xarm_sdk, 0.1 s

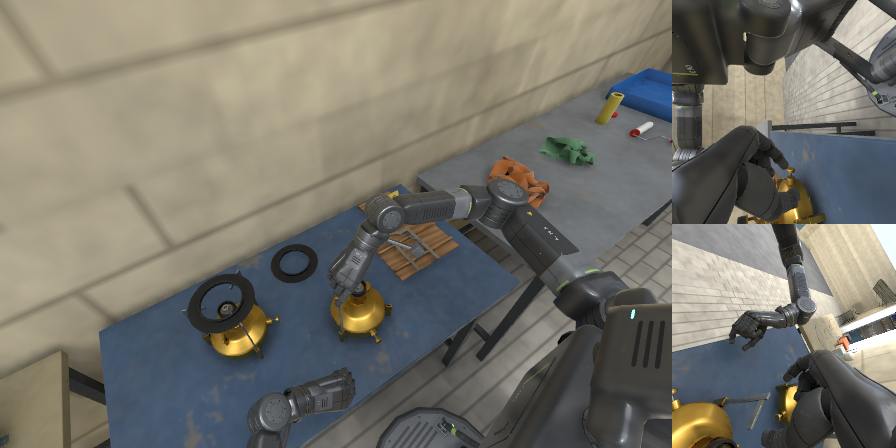R 459 14 259, 23 10 -97, -26 97 4, 45, tips 15 6 124, 15 88 125, 6 43 74, -10 40 66, -22 39 60. L 359 139 98, 38 -60 -70, 81 58 -6, 15, tips 15 -26 124, 15 -67 125, 6 -43 74, -10 -40 66, -21 -39 60. Base. Camera 161 281 939, 52 -43 -74, -68 -73 -5
right.set_servo_cartesian([459.2, 14.4, 258.8, 177.7, 14.7, -165.6])
right.set_gripper_position(395)
right.move_thumb(14.9, 5.8, 124.4)
right.move_index(15.2, 87.6, 125.5)
right.move_middle(6.4, 43.3, 73.9)
right.move_ring(-9.9, 40.1, 65.8)
right.move_little(-21.6, 38.8, 59.5)
left.set_servo_cartesian([358.7, 139.1, 97.9, -174.9, 45.0, 129.3])
left.set_gripper_position(130)
left.move_thumb(15.5, -25.6, 124.2)
left.move_index(15.2, -67.3, 125.2)
left.move_middle(6.1, -43.2, 74.1)
left.move_ring(-9.7, -40.2, 66.3)
left.move_little(-21.1, -38.7, 59.9)
base.move(0.0, 0.0, 0.0)

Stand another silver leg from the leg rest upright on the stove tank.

right.set_servo_cartesian([458.5, 13.7, 266.6, 177.7, 14.6, -165.6])
right.set_gripper_position(407)
right.move_thumb(14.9, 5.2, 124.5)
right.move_index(15.2, 88.6, 125.5)
right.move_middle(6.4, 43.3, 74.0)
right.move_ring(-9.9, 40.1, 65.7)
right.move_little(-21.1, 39.2, 59.1)
left.move_thumb(15.7, -26.2, 124.4)
left.move_index(15.1, -66.6, 125.1)
left.move_middle(6.1, -43.0, 73.9)
left.move_ring(-9.8, -40.7, 65.4)
left.move_little(-20.9, -38.6, 60.0)
base.move(0.1, 0.2, 0.0)
